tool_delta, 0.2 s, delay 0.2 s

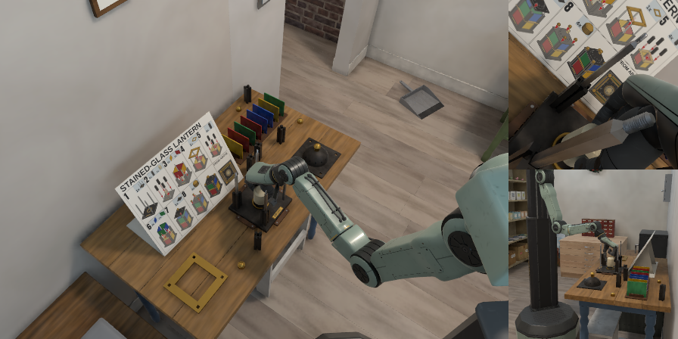R 28 1199 830, 8 99 11, -81 0 58, 27, tips 19 25 148, 20 87 150, 8 54 76, -13 52 68. Base. Camera 1285, 0 79 61, 100 -1 0

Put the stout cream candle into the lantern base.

R501500517500500500485t501516497i502485497m500499501r500499500 B500500500
